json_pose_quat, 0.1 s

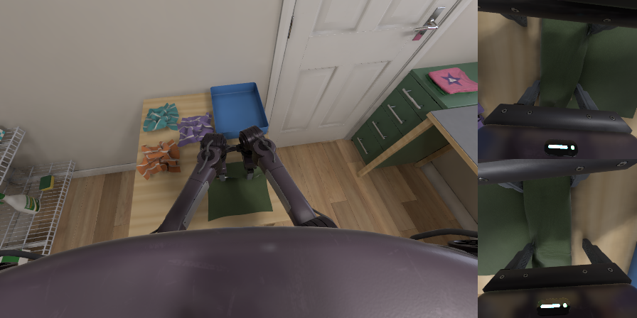R 494 -53 775, -1 3 -100, 99 11 0, 100. L 476 56 776, 0 -4 -100, -99 -12 0, 68. Base. Camera 121 -3 1509, 49 -2 -87, -4 -100 0
{"right": {"position": [0.494, -0.053, 0.775], "rotation": [0.013, -0.665, -0.746, -0.010], "gripper": 0.100}, "left": {"position": [0.476, 0.056, 0.776], "rotation": [0.013, 0.747, -0.665, 0.013], "gripper": 0.068}, "base": [0.000, 0.000, 0.000]}

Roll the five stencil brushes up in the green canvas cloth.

{"right": {"position": [0.487, -0.053, 0.773], "rotation": [0.012, -0.665, -0.746, -0.011]}, "left": {"rotation": [0.013, 0.748, -0.664, 0.013], "gripper": 0.066}}
